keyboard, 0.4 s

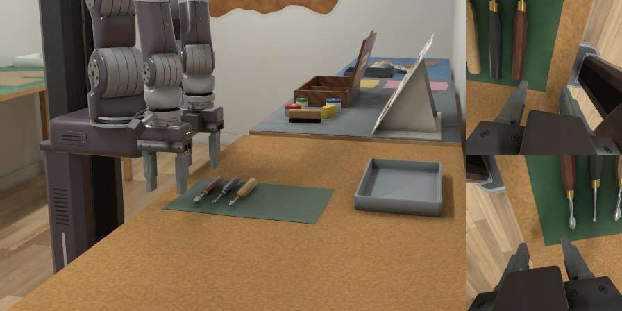R -133 370 1213, 0 100 -1, 95 -1 -32, 54. L -75 368 1381, 1 100 0, -95 0 32, 53. Base. Camera 413, 0 25 97, 100 1 0

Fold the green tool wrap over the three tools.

R> d1 f2 x22 L> f2 s1 x21
